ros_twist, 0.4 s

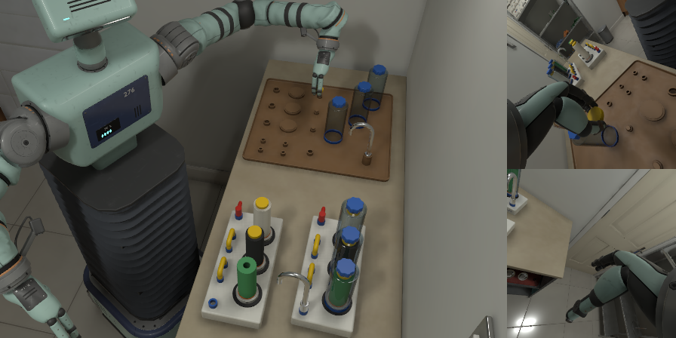R 470 -403 1127, 0 0 -100, 100 0 0, 81, tips 13 -10 103, 18 89 104, 3 90 105. L 317 525 991, 0 0 -100, -50 86 0, 25, tips 13 -19 104, 18 -56 105, 3 -57 106. Base. Camera 951 -448 1906, -45 50 -74, 74 67 0

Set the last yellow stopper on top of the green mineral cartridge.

right_twist: {linear: {x: 0.000, y: 0.001, z: 0.000}, angular: {x: 0.00, y: 0.00, z: 0.00}}
right_gripper: {position: 0.081}
right_thumb: {thumb_x: 0.000, thumb_y: 0.000, thumb_z: 0.000}
right_index: {index_x: 0.000, index_y: 0.000, index_z: 0.000}
right_middle: {middle_x: 0.000, middle_y: 0.000, middle_z: 0.000}
left_twist: {linear: {x: 0.017, y: -0.039, z: 0.035}, angular: {x: 0.00, y: 0.00, z: 0.00}}
left_gripper: {position: 0.010}
left_thumb: {thumb_x: 0.000, thumb_y: 0.000, thumb_z: 0.000}
left_index: {index_x: 0.000, index_y: 0.000, index_z: 0.000}
left_middle: {middle_x: 0.000, middle_y: 0.000, middle_z: 0.000}
cmd_vel: {linear: {x: 0.000, y: 0.000}, angular: {z: 0.000}}
